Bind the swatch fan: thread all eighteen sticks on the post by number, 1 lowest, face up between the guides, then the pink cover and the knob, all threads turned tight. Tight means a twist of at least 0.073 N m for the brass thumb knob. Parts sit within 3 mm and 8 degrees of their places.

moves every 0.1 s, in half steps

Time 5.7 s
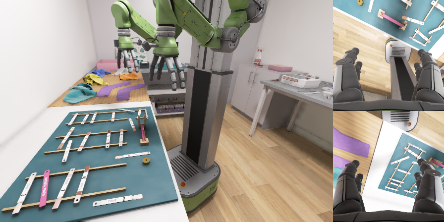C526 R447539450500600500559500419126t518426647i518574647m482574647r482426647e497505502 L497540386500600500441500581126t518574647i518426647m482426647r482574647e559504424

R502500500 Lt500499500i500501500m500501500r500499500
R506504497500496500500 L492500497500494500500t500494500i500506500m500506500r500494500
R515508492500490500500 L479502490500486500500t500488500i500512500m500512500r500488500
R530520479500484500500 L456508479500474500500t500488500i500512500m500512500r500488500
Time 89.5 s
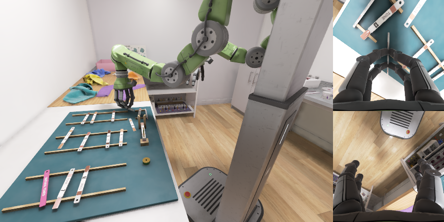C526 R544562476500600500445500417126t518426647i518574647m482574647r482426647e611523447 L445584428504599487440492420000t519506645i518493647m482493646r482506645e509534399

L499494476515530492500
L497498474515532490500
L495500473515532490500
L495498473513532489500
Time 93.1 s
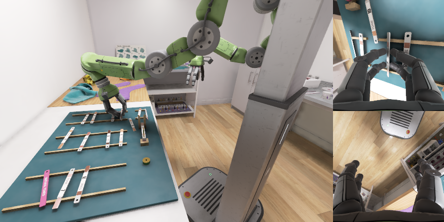C526 R544562476500600500445500417126t518426647i518574647m482574647r482426647e611523447 L442588415538592501409538481007t519511646i518488647m482488646r482510646e493525395

hold
hold
L500498498
L498498498
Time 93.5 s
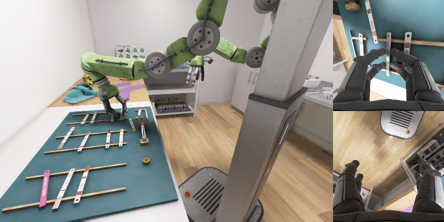C526 R544562476500600500445500417126t518426647i518574647m482574647r482426647e611523447 L442588414538592501409538481007t519511646i518488647m482488646r482511646e493525395

L498498500500500502500
L500496500499500508500
L502494498499500512500
L504494498501500514500t500501501r500501501
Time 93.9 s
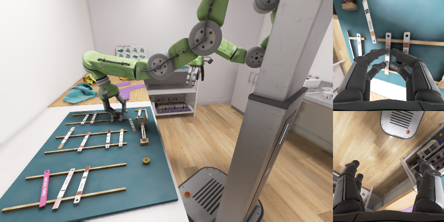C526 R543562476500600500445500417126t518426647i518574647m482574647r482426647e611523447 L441587414532595501407532481007t519511646i518488647m482488646r482512646e495526394

L506494499500498516500
L506494499500498516500
L506494499500500516500t500501500
L506496501498500518500
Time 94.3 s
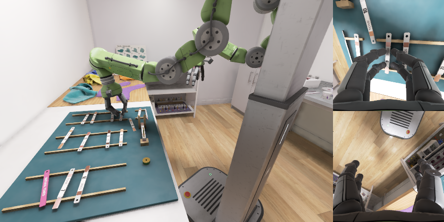C526 R544562476500600500445500417126t518426647i518574647m482574647r482426647e611523447 L442586414520598501404520481008t519512647i518488647m482488646r482513647e502530393

L506496501498498518500
L504494498500498516500
L506494499500500516500
L506494499498500516500
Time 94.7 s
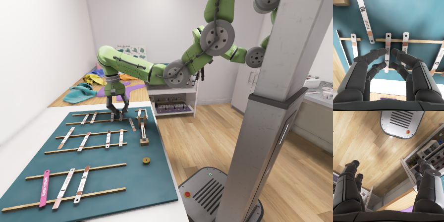C526 R544562476500600500445500417126t518426647i518574647m482574647r482426647e611523447 L442586414508600500402508480009t519513646i518488647m482488646r482513647e510533392

L506496499499498514500
L504496500501498510500
L502496500501500508500
hold
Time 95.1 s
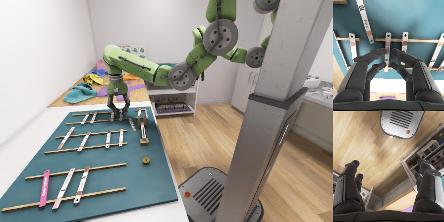C526 R544562476500600500445500417126t518426647i518574647m482574647r482426647e611523447 L443585414500600500402500479009t519513646i518488647m482488646r482513647e514535391

L502498498
hold
hold
L506504501500504500500
L508510501500508500500
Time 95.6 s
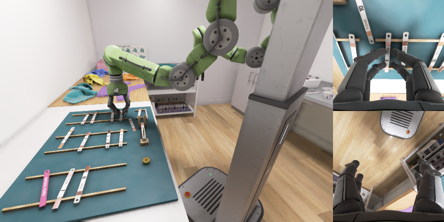C526 R544562476500600500445500417126t518426647i518574647m482574647r482426647e611523447 L443586414500600500402500481009t519513646i518488647m482488646r482513647e515535391

L506512501500508500500
L504510500
L502506498
hold
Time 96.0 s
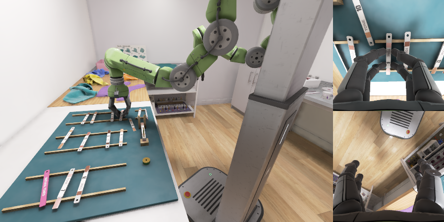C526 R544562476500600500445500417126t518426647i518574647m482574647r482426647e611523447 L443588414501600500401501484009t519513646i518488647m482488646r482513647e516536390

hold
L502498500
Lt500497500i500504499m500502500r500497500
Lt500495500i500506499m500505500r500495500
Lr500495500
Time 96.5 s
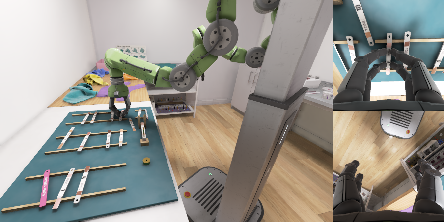C526 R544562476500600500445500417126t518426647i518574647m482574647r482426647e611523447 L443588414500600500401500483004t519510647i518490647m482489647r482511647e516536390

Lt500501500i500501500m500502500r500499500
Lt500496498i500507497m500506497r500493497
Lt500494497i500509496m500508496r500491496
Lt500493497i500509496m500508496r500490496
Lt500495498i500508497m500507497
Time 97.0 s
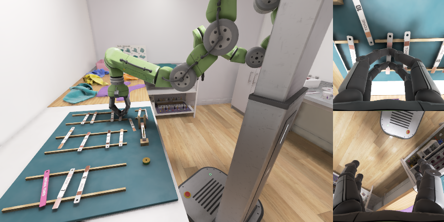C526 R544562476500600500445500417126t518426647i518574647m482574647r482426647e611523447 L443588414500600500401500483000t519507645i518493646m482492646r482508646e516536390

Lt500496499i500508497m500508497r500491496
Lt500495498i500510496m500509496r500489495
Lt500494497i500511495m500511495r500488494
L502500498t500493497i500512494m500512494r500487494
L500488496i500513493m500513494r500485493
L495474489t500492496i500515493m500514493r500484492
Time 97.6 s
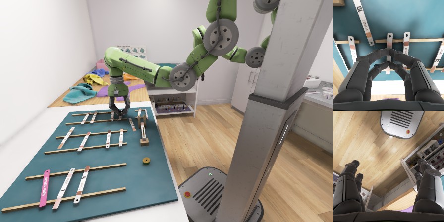C526 R544562476500600500445500417126t518426647i518574647m482574647r482426647e611523447 L443586414500600500401500484000t519506645i518494646m482493646r482508646e515535390

L475464465t500491495i500516492m500516492r500483491
L460464440500498500500
L460466421500496500500
L473470411
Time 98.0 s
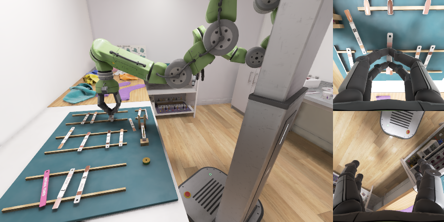C526 R544562476500600500445500417126t518426647i518574647m482574647r482426647e611523447 L436579400500600501402501482000t519506645i518494646m482493646r482508646e510532389

L507472412498496500500
L543470420
L571472435498496502500
L588476451498496500500
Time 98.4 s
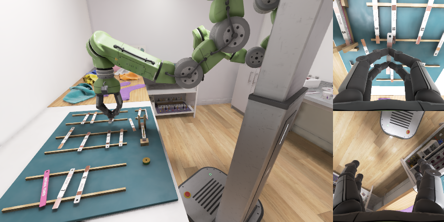C526 R544562476500600500445500417126t518426647i518574647m482574647r482426647e611523447 L446573384500600500402500479000t519506645i518494646m482493646r482508646e518531385

L596480462498496498500
L598482468
L597486472500496500500
L595490478
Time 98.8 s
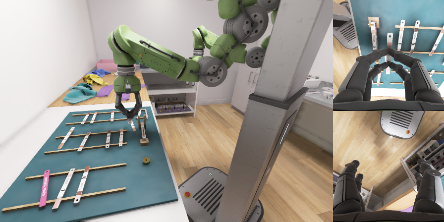C526 R544562476500600500445500417126t518426647i518574647m482574647r482426647e611523447 L466569377499600500403499476000t519506645i518494646m482493646r482508646e537529385

L578498484498498498500
L555506490
L531510495
L510510497
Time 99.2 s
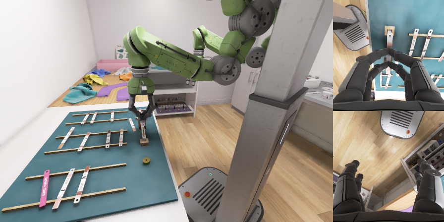C526 R544561476500600500445500417126t518426647i518574647m482574647r482426647e611523447 L476570375500600500403500476000t519506645i518494646m482493646r482508646e549528387

L500510500
L500508500
hold
L502502500
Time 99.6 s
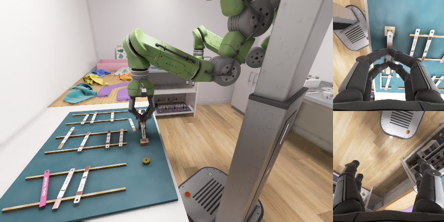C526 R544562476500600500445500417126t518426647i518574647m482574647r482426647e611523447 L476572375500600500403500476000t519506645i518494646m482493646r482508646e549529387

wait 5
L500500500
hold
hold
hold
L500502500
L500504500
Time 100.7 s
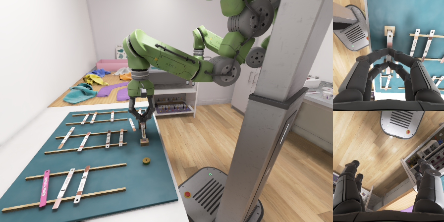C526 R544562476500600500445500417126t518426647i518574647m482574647r482426647e611523447 L476572375500600500403500476000t519506645i518494646m482493646r482508646e549529387

L500508500
L502512500
L500522498
L500532500
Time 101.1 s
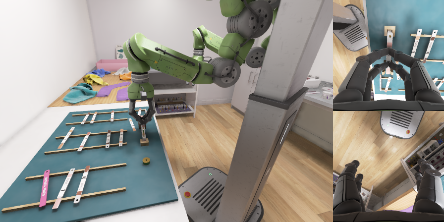C526 R544561476500600500445500417126t518426647i518574647m482574647r482426647e611523447 L476575375500600500403500476000t519506645i518494646m482493646r482508646e549530387

L500536500
L500534500
L502522498
L502510498
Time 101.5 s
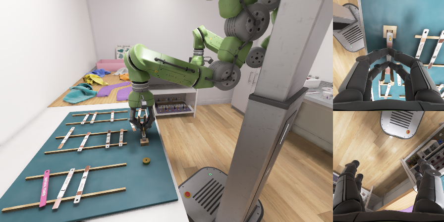C526 R544562476500600500445500417126t518426647i518574647m482574647r482426647e611523447 L476582375501600500403500476000t519506645i518494646m482493646r482508646e550533387

hold
hold
hold
L500502500m500515492
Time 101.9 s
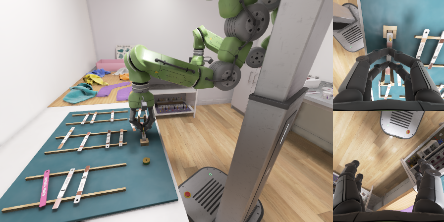C526 R544562476500600500445500417126t518426647i518574647m482574647r482426647e611523447 L476583375500600500403500476000t519506645i518494646m482493646r482508646e550533387

Lt500495497i500511495m500510495r500488494
Lt500502500i500501499m500501499r500498498
L502498500t500507501i500494501m500494501r500505500
L502486500i500492501m500493501r500506501
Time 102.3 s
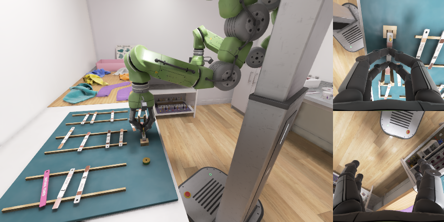C526 R544562476500600500445500417126t518426647i518574647m482574647r482426647e611523447 L476583375500600500403500476000t519509645i518493645m482492645r482508645e550533387

L500472500t500505501i500493501m500493501
L500464500m500497501
L502466498r500501500
L502480500
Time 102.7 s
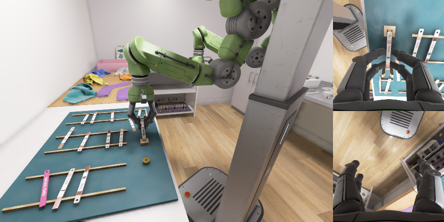C526 R544562476500600500445500417126t518426647i518574647m482574647r482426647e611523447 L476576375500600499403500476011t519513646i518486647m482486647r482514647e550531387

hold
hold
hold
L500492498m500501499
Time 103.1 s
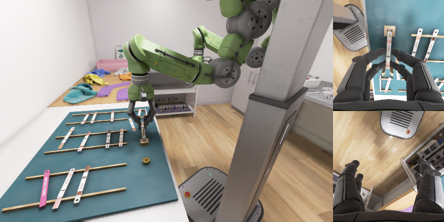C526 R544562476500600500445500417126t518426647i518574647m482574647r482426647e611523447 L476575376500600500403500476011t519513646i518486647m482486647r482514647e549531387

L498484496t500497499i500505498m500506498r500494498
L492484483500498500500t500499500i500501500m500501500r500499500
L481486470500492500500t500498499i500504498m500504498r500496498
L469494454500472500500t500501501i500499501m500498501r500502501
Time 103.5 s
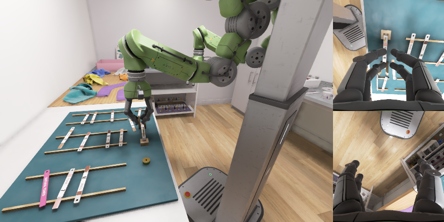C526 R544561476500600500445500417126t518426647i518574647m482574647r482426647e611523447 L473572371500600500404500471007t519512646i518489645m482490645r482510645e546530387

L461502446500452500500
L460506444500428500500
L462508444500412500500
Re500502500 L462508442500402500500e448508482
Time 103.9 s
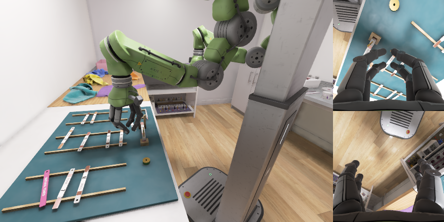C526 R544562476500600500445500417126t518426647i518574647m482574647r482426647e611523447 L464574358501600501436501423009t519513647i518487647m482488647r482512647e534532385

L462506442500398502500
L462506444498398502500
L462508444498398500500
L462508444500398500500
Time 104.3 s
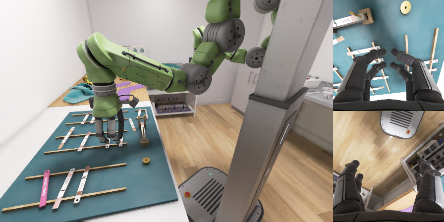C526 R544562476500600500445500417126t518426647i518574647m482574647r482426647e611523447 L455576346501600501508501400009t519513647i518487647m482488647r482512647e522535379

L462506444500398502500
L462506444498398502500
L462506444498398500500
L464508444500398500500
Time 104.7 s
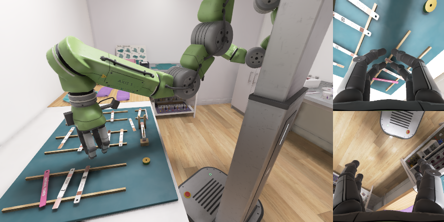C526 R544561476500600500445500417126t518426647i518574647m482574647r482426647e611523447 L446578333501600501575500434009t519513647i518487647m482488647r482512647e511536372

L464508444500400502500
L464506444498402502500
L463506446498406502500
L467508450498424502500
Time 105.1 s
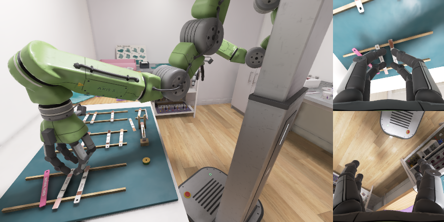C526 R544561476500600500445500417126t518426647i518574647m482574647r482426647e611523447 L438580321500600500600500500009t519513647i518487647m482488647r482512647e501534363

L470508457500448502500
L479510468500472502500
L488512479500488502500
L495512491
